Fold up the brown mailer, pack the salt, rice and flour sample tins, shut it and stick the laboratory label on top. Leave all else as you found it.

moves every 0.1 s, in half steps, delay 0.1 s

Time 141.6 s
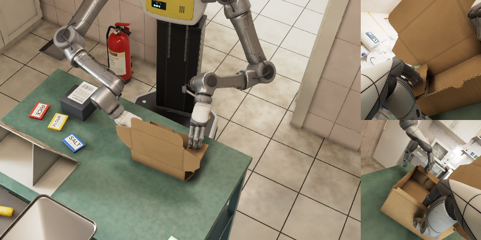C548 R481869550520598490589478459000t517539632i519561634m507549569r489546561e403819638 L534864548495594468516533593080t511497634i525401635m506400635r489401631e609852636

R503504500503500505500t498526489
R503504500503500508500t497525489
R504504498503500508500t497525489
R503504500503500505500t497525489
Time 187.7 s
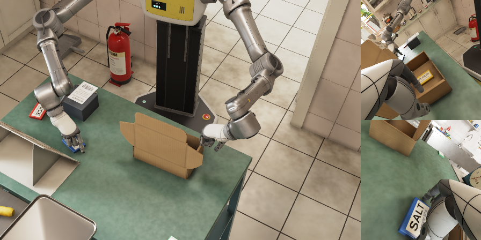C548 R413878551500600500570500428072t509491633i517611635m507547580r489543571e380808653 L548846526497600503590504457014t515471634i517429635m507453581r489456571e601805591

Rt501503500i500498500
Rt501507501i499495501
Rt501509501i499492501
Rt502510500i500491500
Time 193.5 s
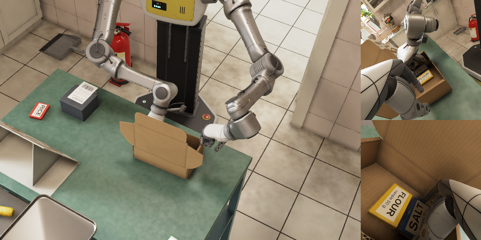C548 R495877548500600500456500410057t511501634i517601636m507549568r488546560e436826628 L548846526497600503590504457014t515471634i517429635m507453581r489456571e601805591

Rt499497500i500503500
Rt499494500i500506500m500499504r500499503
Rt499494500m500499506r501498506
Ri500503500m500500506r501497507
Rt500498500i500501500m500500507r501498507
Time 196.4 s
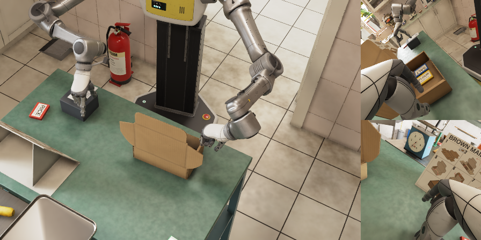C548 R424854581516599495466501406067t509494634i517608636m507547580r489543572e369815678 L548846526497600503590504457014t515471634i517429635m507453581r489456571e601805591

R390498524498498496500
R390498524498496496500
R391500523497496495500
R391502523498498493500
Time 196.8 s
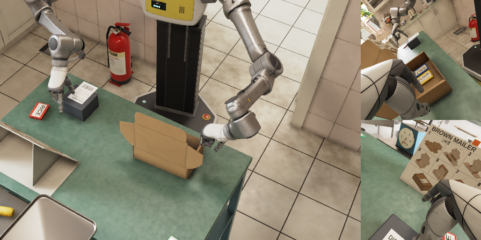C548 R402854586520598494468501405067t509494634i517608636m507547580r489543572e361805694 L548846526497600503590504457014t515471634i517429635m507453581r489456571e601805591

R395508524498498493500
R403514525497496495500
R419522520497496495500
R438530518498496493500
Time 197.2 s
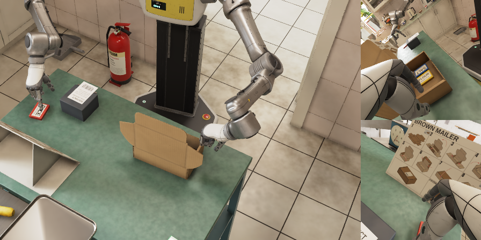C548 R380856590525597493471501404067t509494634i517608636m507547580r489543572e358796705 L548846526497600503590504457014t515471634i517429635m507453581r489456571e601805591

R456534515498496493500
R470530514497498495500
R484518510
hold
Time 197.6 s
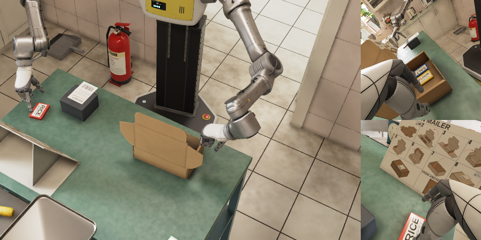C548 R370862593530595492474501403067t509494634i517608636m507547580r489543572e357794708 L548846526497600503590504457014t515471634i517429635m507453581r489456571e601805591

R502498501
hold
hold
hold
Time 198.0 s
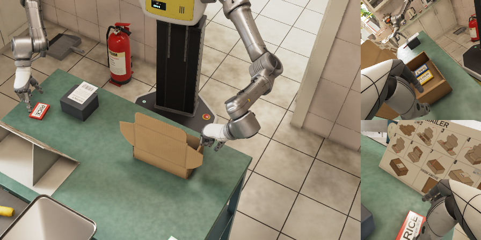C548 R369863593530595492474500404067t509494634i517608636m507547580r489543572e357794709 L548846526497600503590504457014t515471634i517429635m507453581r489456571e601805591

R504498501
hold
R504498501
hold
hold
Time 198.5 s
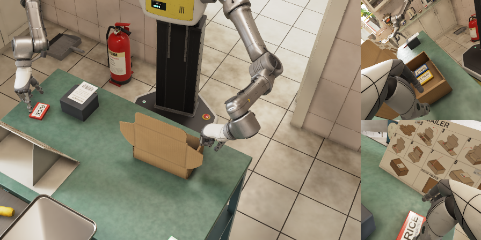C548 R370863593530595492474500404067t509494634i517608636m507547580r489543572e357795708 L548846526497600503590504457014t515471634i517429635m507453581r489456571e601805591

hold
R503516503t500497499i500503499
R503532505
R503544505498498499500
R502544504e506526490
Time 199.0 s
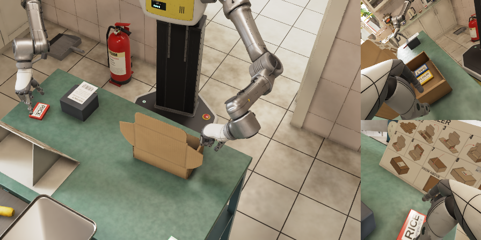C548 R370867593530595492474500404070t509492633i517609635m507547580r489543572e358797708 L548846526497600503590504457014t515471634i517429635m507453581r489456571e601805591

R503540503500500500500e506524490
R503532503
R500526503
R502518501
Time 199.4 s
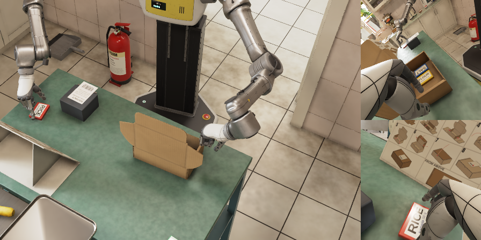C548 R370875593530595492474500403071t509491633i517609635m507547580r489543572e359801707 L548846526497600503590504457014t515471634i517429635m507453581r489456571e601805591

R503510503
R502502501
hold
hold
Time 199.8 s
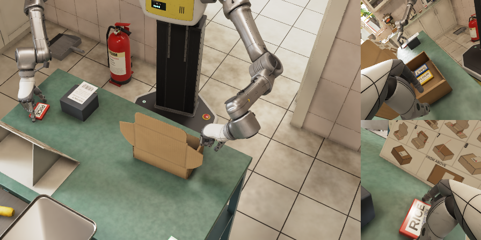C548 R370878593530595492474500403071t509491633i517609635m507547580r489543572e359803707 L548846526497600503590504457014t515471634i517429635m507453581r489456571e601805591

Rt501504501i499500500
Rt501507501i499496500
Rt502510501i500493500
Rt502511500i500491500
Rt501510500i500491500
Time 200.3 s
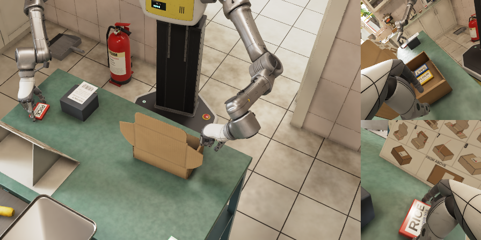C548 R370878593530595492474500403059t510499634i516603636m507547580r489543572e359803707 L548846526497600503590504457014t515471634i517429635m507453581r489456571e601805591

Rt500501500i500498500
Rt500506501i501492501m500500498r500501498
Rt500514501i501485501m500500496r500500497
Rt500517501i501483501r500500497
Rt500519500i500483500m500500497r500500497
R502494501t500519500m500500497r500500497 L504496501
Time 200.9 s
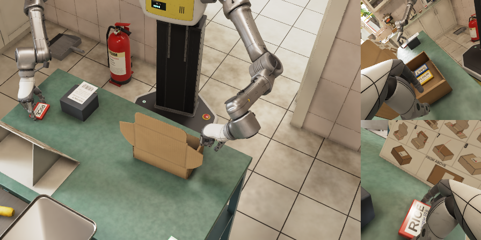C548 R370878593530595492474500403054t511502634i517598636m507547576r489543569e359803707 L548846526497600503590504457014t515471634i517429635m507453581r489456571e601805591

R502474501t500518500m500500497r500500497 L518486497
R503448503t500518500m500500497r500500497 L535474493
R509420511t500518500m500500497r500501497 L550464490
R520404520t500518500m500500497r500501497 L554462489
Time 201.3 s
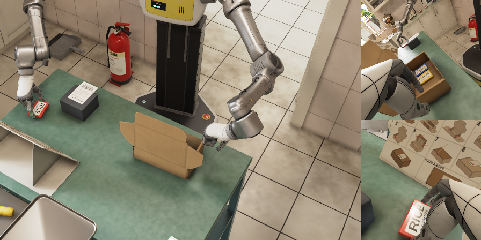C548 R370873593530595492474500403054t511503634i516598636m507547573r489543565e359800708 L551843525497600503590504457014t515471634i517429635m507453581r489456571e602803591

R537402534500502500500t500518500m500500497r500501497 L553464487
R553412546500504500500t500518500m500501497 L543470490
R571424543500504500500t500518500r500501498 L527482497
R586434529501504498500t500518500m500501499
